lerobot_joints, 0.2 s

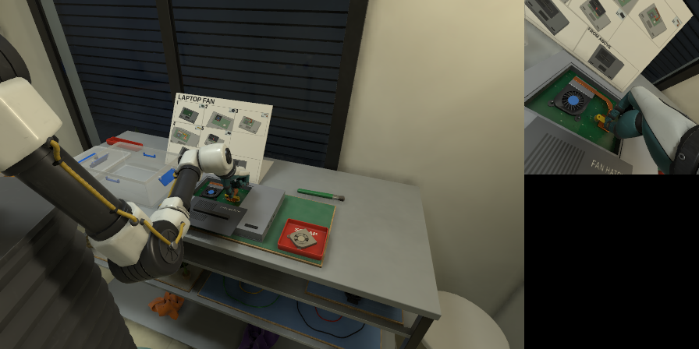R joints 3 21 93 8 -60 22, 464 -384 852, 2 0 -100, 95 -30 2, 0, tips 14 38 125, 18 48 125, 6 44 72, -10 40 64, -21 39 58. Torso joints 441. Base. Camera -273 -514 1406, 84 3 -54, 5 -100 1
{"j1.pos": 3.0, "j2.pos": 21.2, "j3.pos": 93.3, "j4.pos": 8.1, "j5.pos": -60.4, "j6.pos": 21.7, "grip.pos": 0, "thumb_x.pos": 14.4, "thumb_y.pos": 38.2, "thumb_z.pos": 124.8, "index_x.pos": 17.5, "index_y.pos": 48.0, "index_z.pos": 124.6, "middle_x.pos": 6.5, "middle_y.pos": 43.6, "middle_z.pos": 72.4, "ring_x.pos": -10.0, "ring_y.pos": 40.4, "ring_z.pos": 64.3, "little_x.pos": -21.1, "little_y.pos": 39.1, "little_z.pos": 58.2, "t1.pos": 441.2, "forward.pos": 0.0, "left.pos": 0.0, "turn_left.pos": 0.0}

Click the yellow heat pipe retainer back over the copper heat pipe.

{"j1.pos": 3.1, "j2.pos": 20.7, "j3.pos": 91.3, "j4.pos": 8.1, "j5.pos": -59.4, "j6.pos": 21.4, "grip.pos": 0, "thumb_x.pos": 16.5, "thumb_y.pos": 57.8, "thumb_z.pos": 117.9, "index_x.pos": 20.3, "index_y.pos": 31.2, "index_z.pos": 117.3, "middle_x.pos": 6.5, "middle_y.pos": 43.5, "middle_z.pos": 69.6, "ring_x.pos": -10.0, "ring_y.pos": 40.4, "ring_z.pos": 61.5, "little_x.pos": -20.2, "little_y.pos": 39.1, "little_z.pos": 55.6, "t1.pos": 440.5, "forward.pos": 0.1, "left.pos": 0.1, "turn_left.pos": 0.0}
